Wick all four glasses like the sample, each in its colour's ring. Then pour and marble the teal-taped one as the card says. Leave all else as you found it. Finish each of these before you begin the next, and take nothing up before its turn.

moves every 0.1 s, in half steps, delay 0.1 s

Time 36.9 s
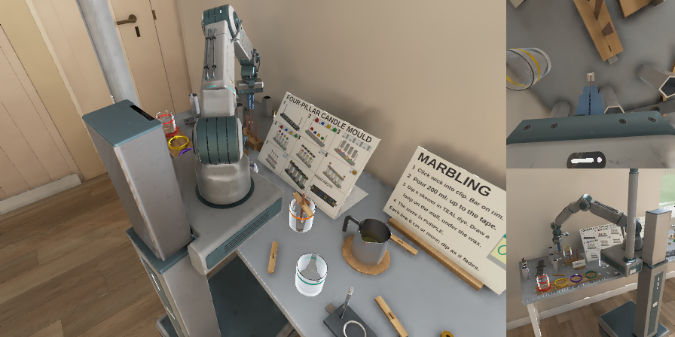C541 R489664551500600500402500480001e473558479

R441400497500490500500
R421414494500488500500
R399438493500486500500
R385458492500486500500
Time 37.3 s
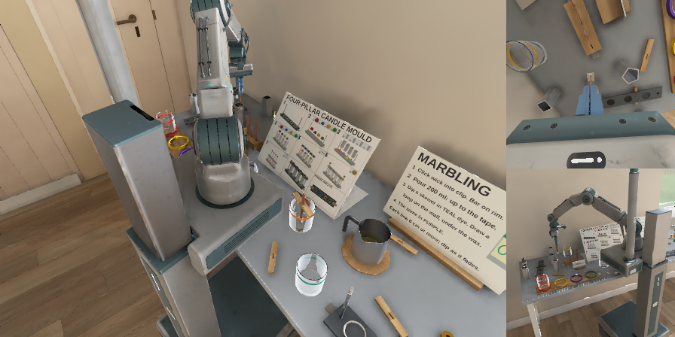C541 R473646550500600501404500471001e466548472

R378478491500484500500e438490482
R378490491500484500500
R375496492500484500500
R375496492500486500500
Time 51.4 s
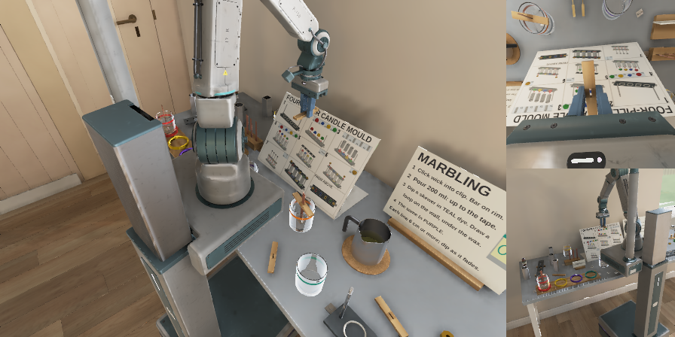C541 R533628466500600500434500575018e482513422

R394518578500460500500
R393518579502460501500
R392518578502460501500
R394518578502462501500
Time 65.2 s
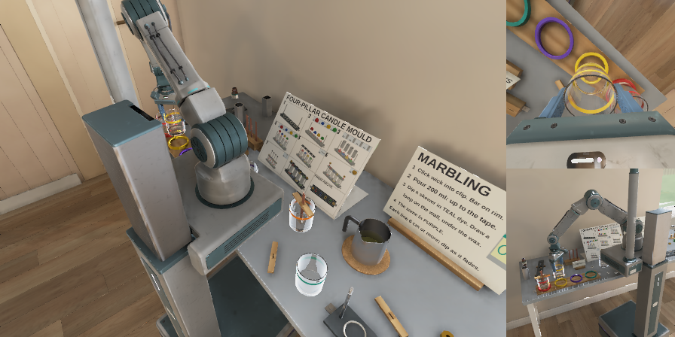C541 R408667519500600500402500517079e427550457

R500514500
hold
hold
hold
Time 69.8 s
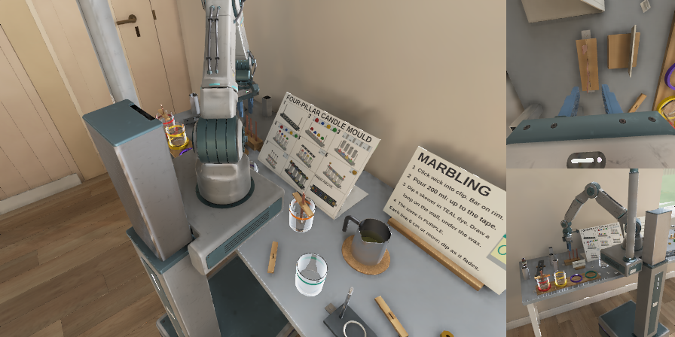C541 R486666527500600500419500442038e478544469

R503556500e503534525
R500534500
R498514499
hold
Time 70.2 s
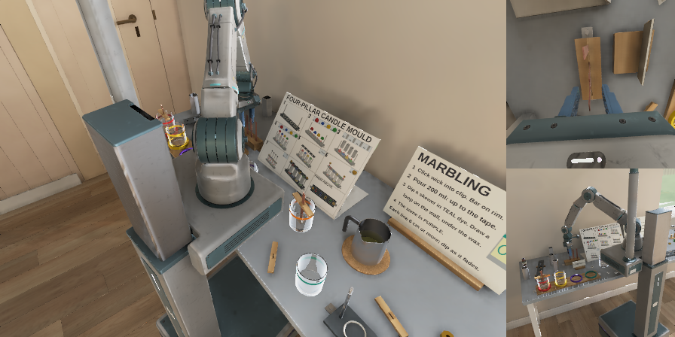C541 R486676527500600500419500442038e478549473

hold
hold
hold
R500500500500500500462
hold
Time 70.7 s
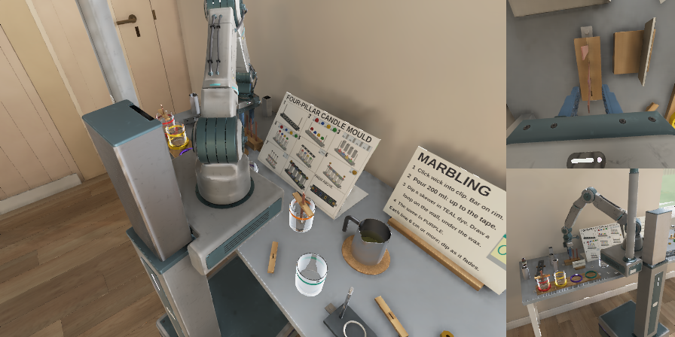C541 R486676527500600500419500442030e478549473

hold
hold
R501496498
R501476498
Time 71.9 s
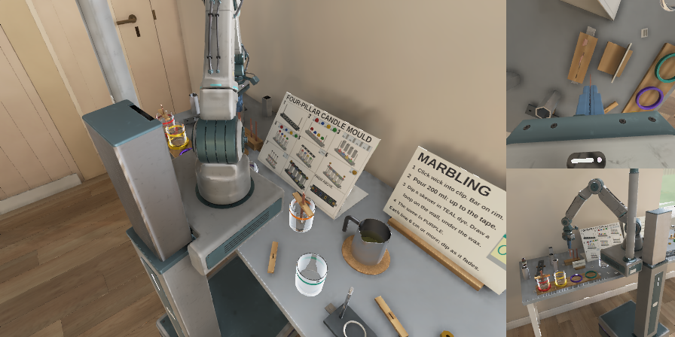C541 R477654521500600501457501410001e478533459

R483486489497482500500
R491494495
hold
hold
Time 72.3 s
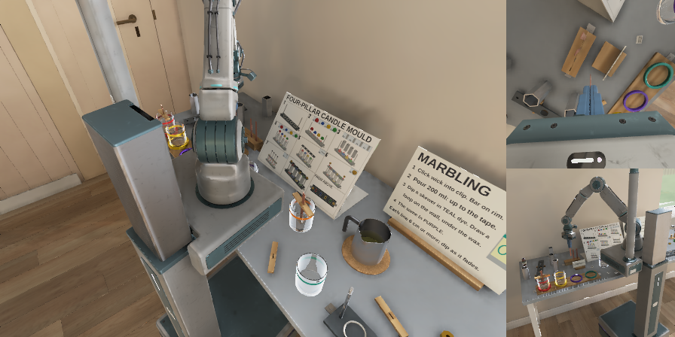C541 R474652520500600500465500406001e478532457

R501500498
B499500499
B493500495
B482500487
B469501476
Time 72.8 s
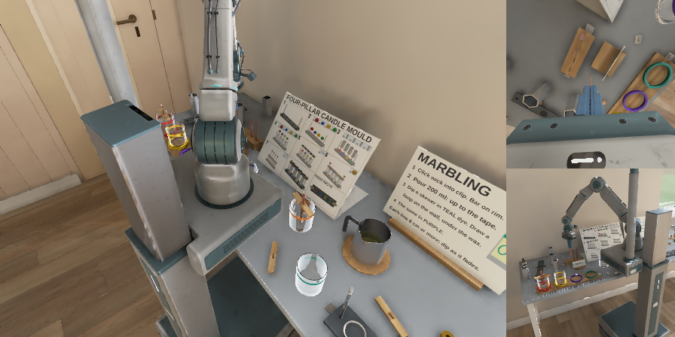C541 R474652518500600499463499407001e477532455

R500498497 B456501467
B446502460
B440502456
B436503452
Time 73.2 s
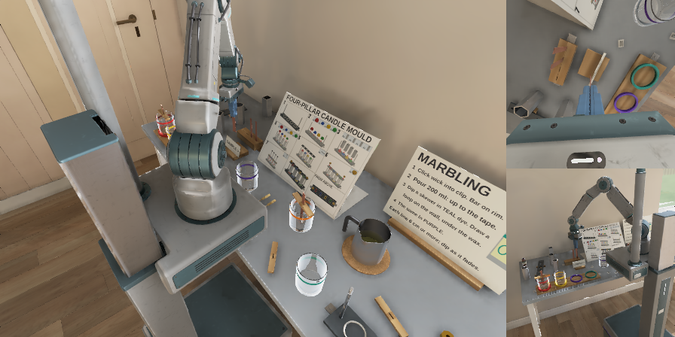C541 R473652501500600499453499412001e469532439

B434503452
B436503453
B441503457
B449502463
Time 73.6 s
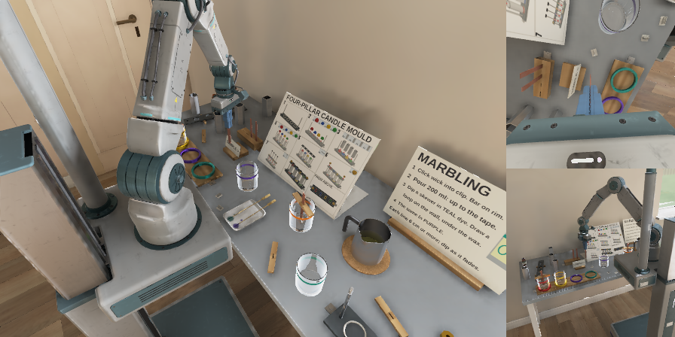C541 R469652481500600500441500419001e456532421

B458502471
B470501480
B483501488
R502500501
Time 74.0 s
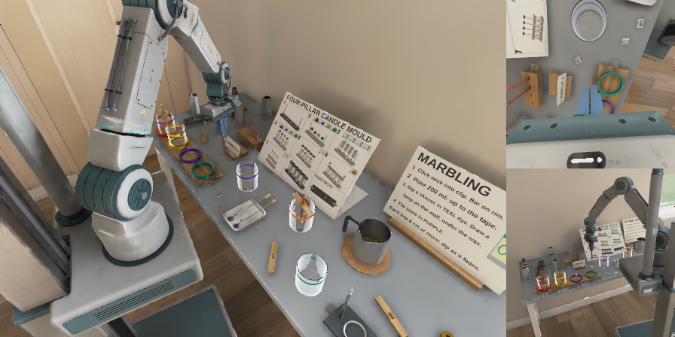C541 R465652472500600500436500423001e448532412

hold
R500500500
hold
hold
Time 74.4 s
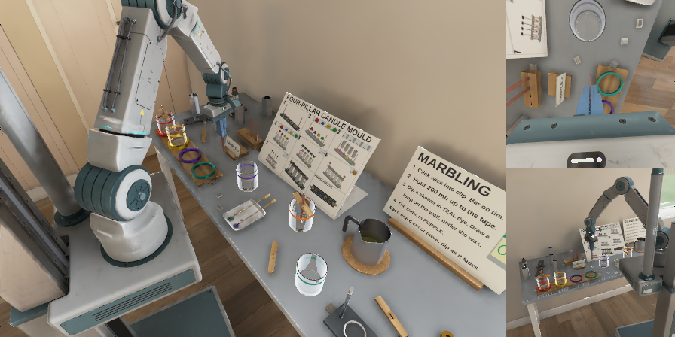C541 R465652472500600500436499423001e448532412

hold
R515518504500494500500 B500500500
R529536508500484500500
R544558512500474500500
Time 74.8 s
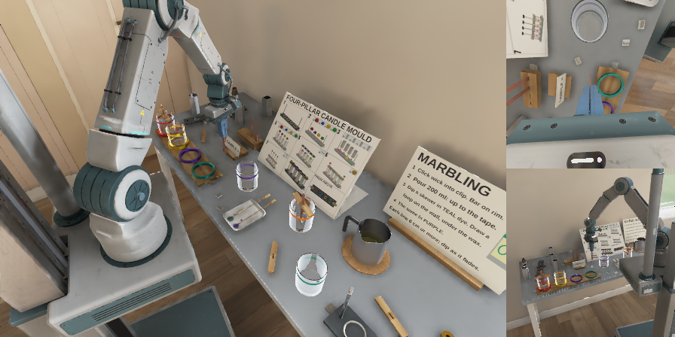C541 R468656473500600499440499420000e451534414

R547570514500466500500
R540568511502468501500
R528558506502476501500
R515538504501486498500
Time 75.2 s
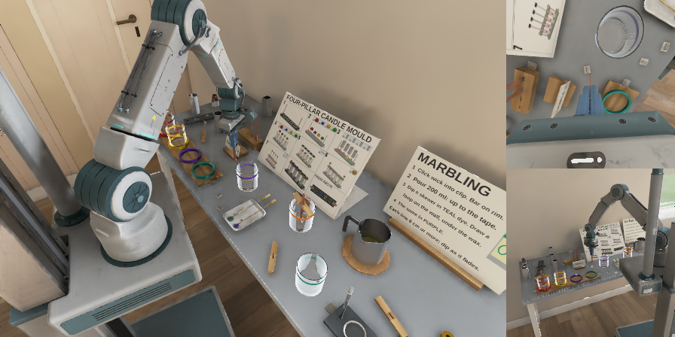C541 R476669475499600500459499409000e460544420

R506524502501492498500
hold
hold
hold
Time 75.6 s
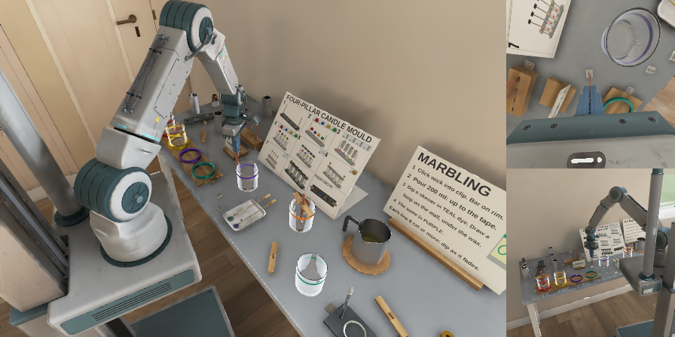C541 R477672475500600500462500408001e461546421

hold
R504504501500502500500
R509506502
R506510502498502499500
R499512502
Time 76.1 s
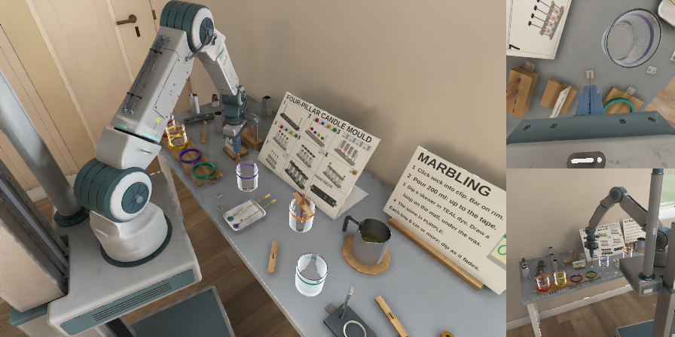C541 R478673476500600500461500408001e462547422

R496512502
R497510500
R499510502
R497510500
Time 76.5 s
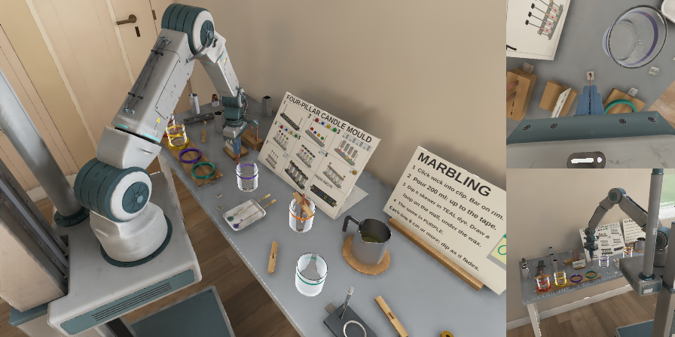C541 R478676476500600499461500408001e462549423

hold
hold
hold
R500508500
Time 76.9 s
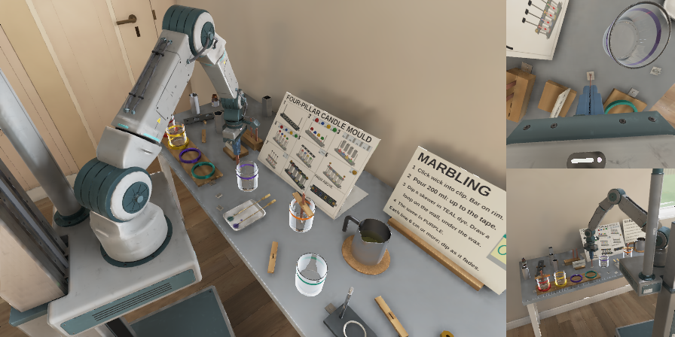C541 R477677476500600499461500408001e462549424

R500516500
R500520500
R500524500
R500526500
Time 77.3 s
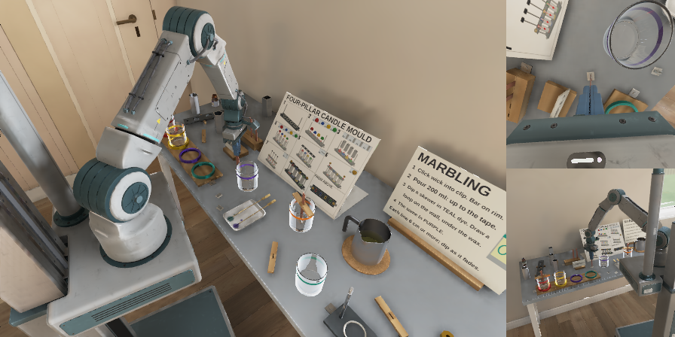C541 R477677476501600500461500408001e462550424

hold
hold
R500504500
R500482500
R496452502502504501500
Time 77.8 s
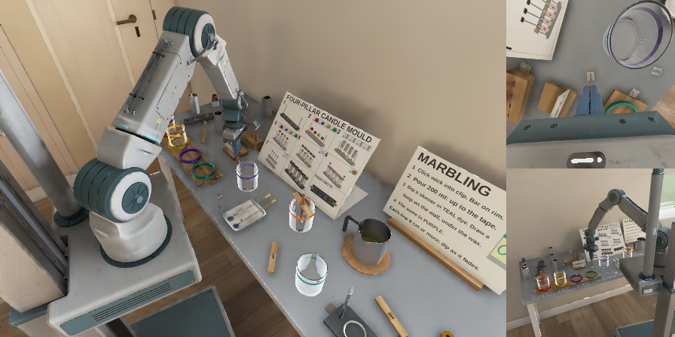C541 R477677477500600499461499408001e462549424

R488426506503508500500
R470412520501512498500
R446410534500516500500e443456486
R425422548500520500500
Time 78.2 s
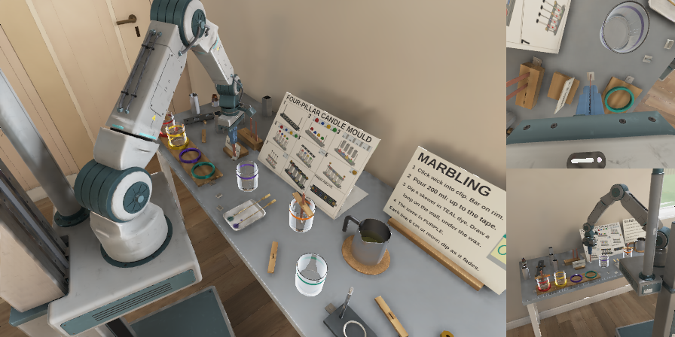C541 R471660480500600500453500412001e454540419

R410438557500522500500
R401458562500522500500
R397470564500522500500
R396478566500524500500
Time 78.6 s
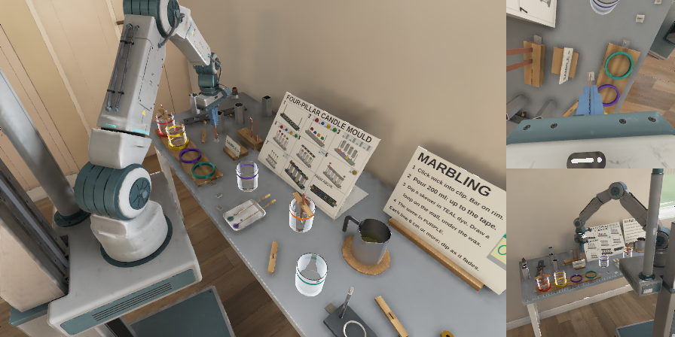C541 R451649492500600500440500420001e441539422

R396480566500524500500
R396482566500524500500
R396482566500522500500
R396486566502520501500
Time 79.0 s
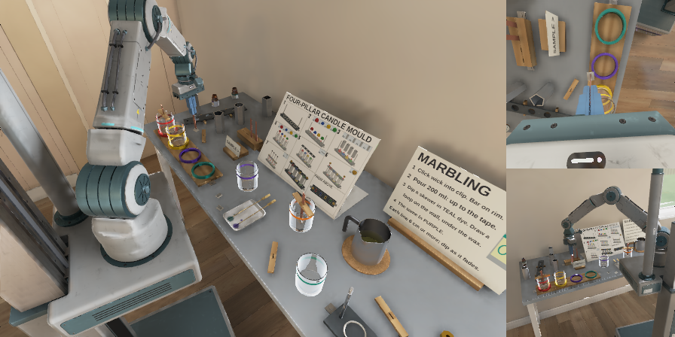C541 R429645506501600499427500432001e429545429

R400492564502518501500
R413502554500516500500
R433510541501512498500
R460516525
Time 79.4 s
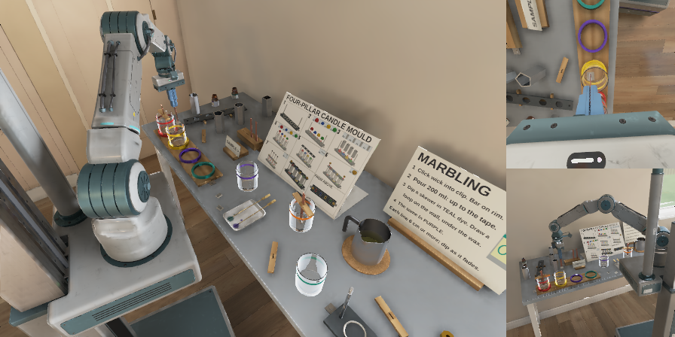C541 R410645517501600499419500441001e419555436

R481516511502502501500
R496510505
R499504502
hold
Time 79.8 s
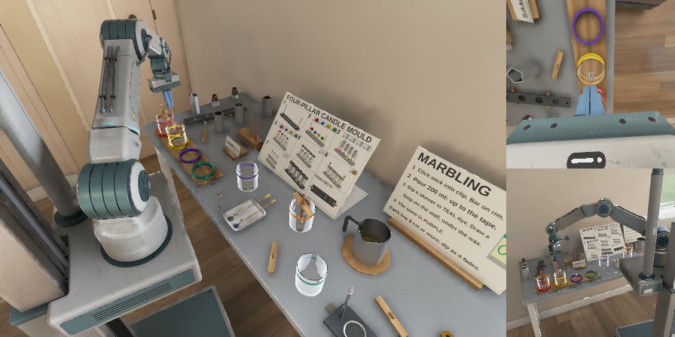C541 R408648519500600500419500442001e418558437

hold
hold
R501522498
R500546497
R500570497
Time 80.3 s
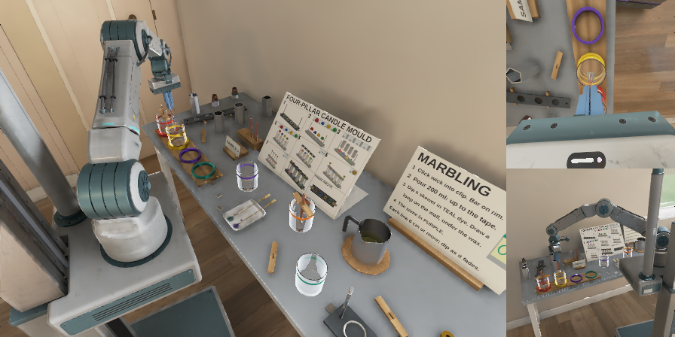C541 R408652518500600500419500442000e418560438

R501578498
R501574498
R501558498e493530512
R500538500e491520508
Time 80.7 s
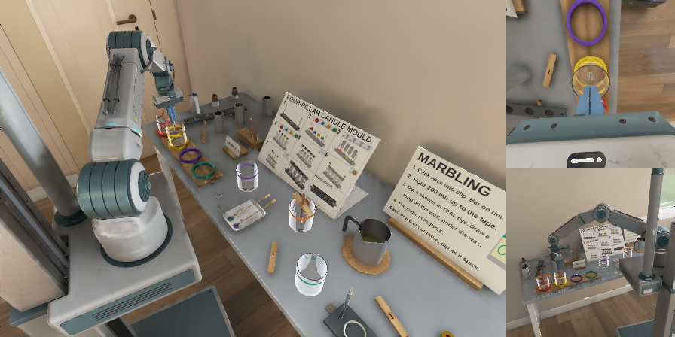C541 R408667518500600500419500442001e418567442

R498524499
R500516500
R501514498
hold
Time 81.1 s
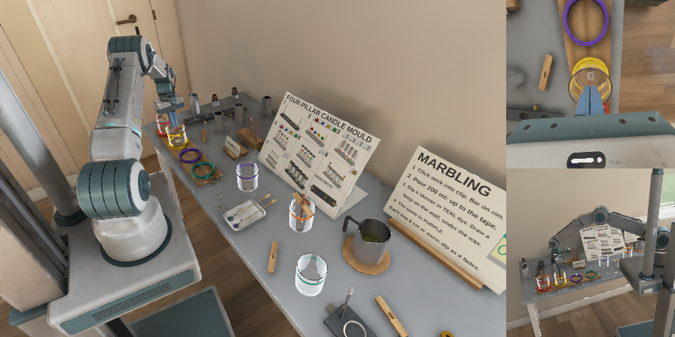C541 R408671518500600500419500442001e417569443

hold
R500504500500500500515
hold
hold
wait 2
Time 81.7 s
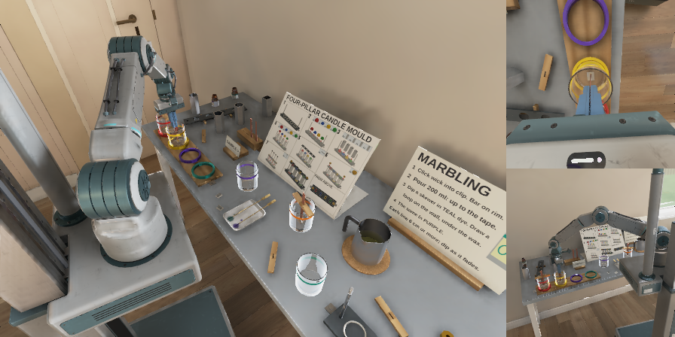C541 R408671518500600500419500442016e417569443

hold
R501484498
R500460500
R500436500
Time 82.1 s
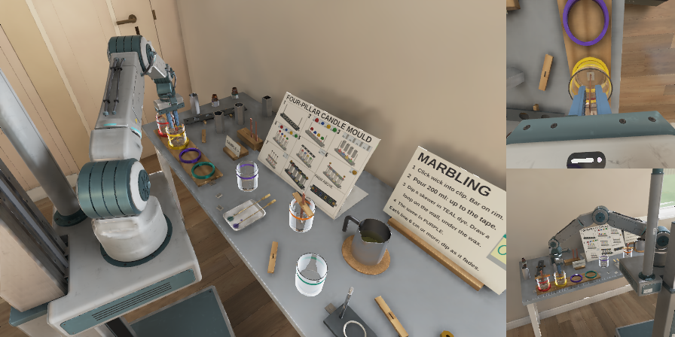C541 R408668519500600500419500442016e417567442

R501422498
R506428502500502500500
R517450508502506501500
R538480519505512504500
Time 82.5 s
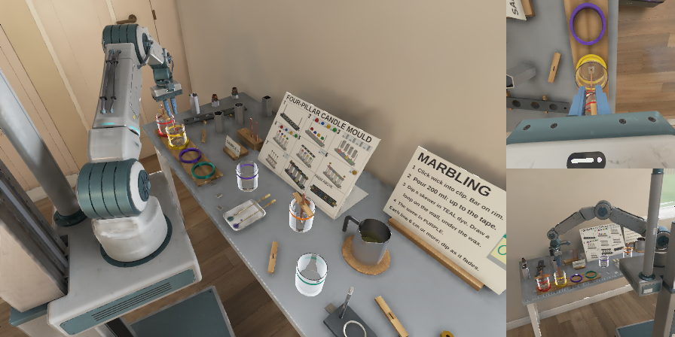C541 R409654519500600501418500443016e418560439

R563506533508520506500
R581534543512528507500
R586556546517534508500
R578574543519536508525
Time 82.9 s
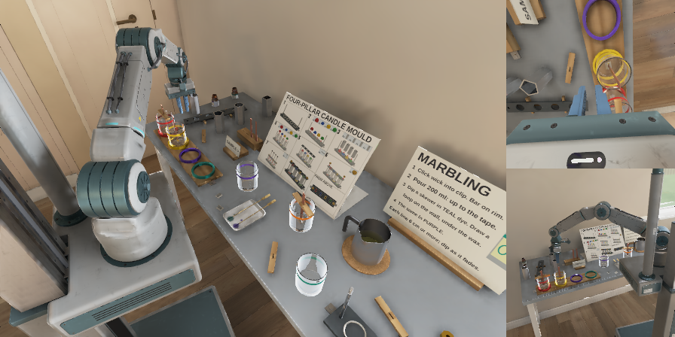C541 R424660528496599509409500460016e427566442

R563590533521536506500
R542594525518532503500
R523584513513524503500
R509562507509514502500
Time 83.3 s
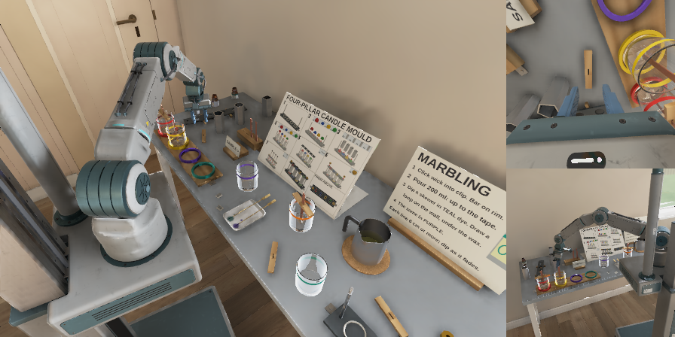C541 R434678533496598522402500481041e432576445

R503540502506508502500
R500520500
hold
R500500500501500498500
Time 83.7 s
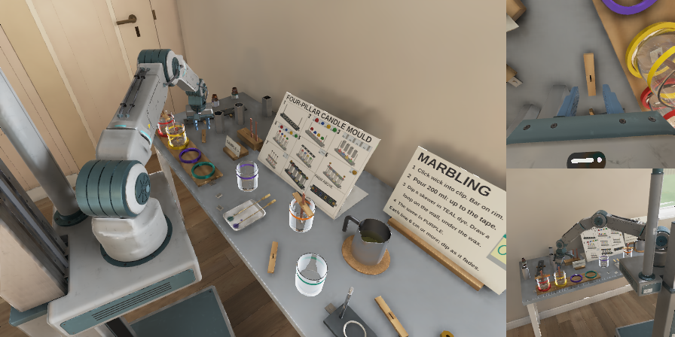C541 R434684534496597524401500485041e432579446

R500500500
hold
hold
R499518502
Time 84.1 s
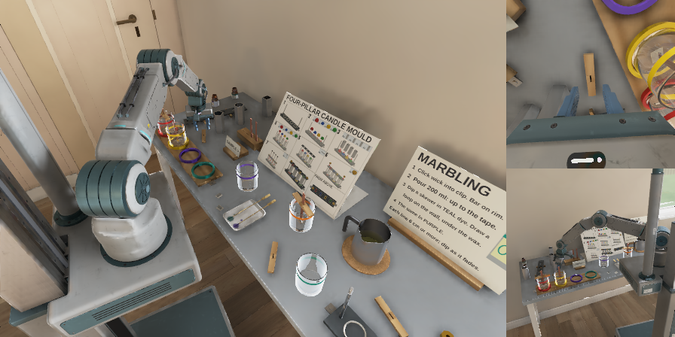C541 R434684534497597525401500485041e432578446

R498540503500502500500
R498552503
R499546502
R500532500
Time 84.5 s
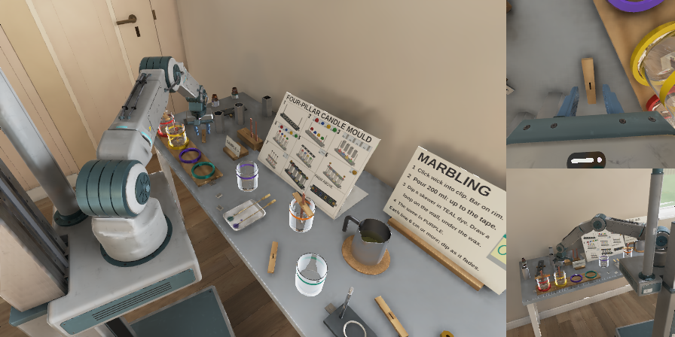C541 R434693534497597525401500486041e431586448

R500522500
hold
R500504500
hold
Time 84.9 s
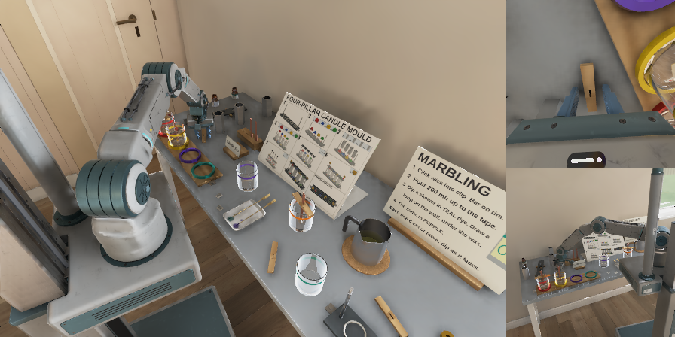C541 R434696535497597525401500486041e432588448

hold
R501498498500500500470
hold
hold
hold
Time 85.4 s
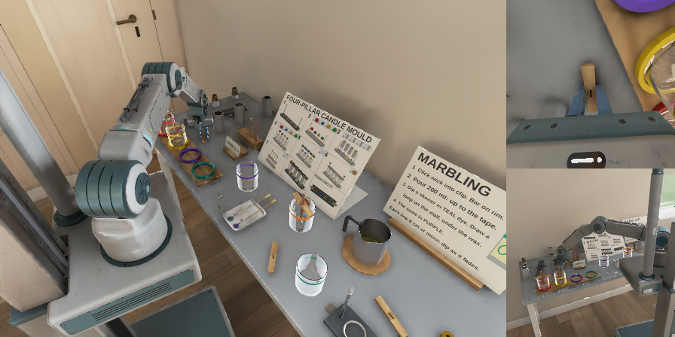C541 R434696534497597525401500486018e432588448

R500488500
R500464500500498500500
R497430500500492500504
R496404499500486500500e501432483
R488388493499478502500e500422477
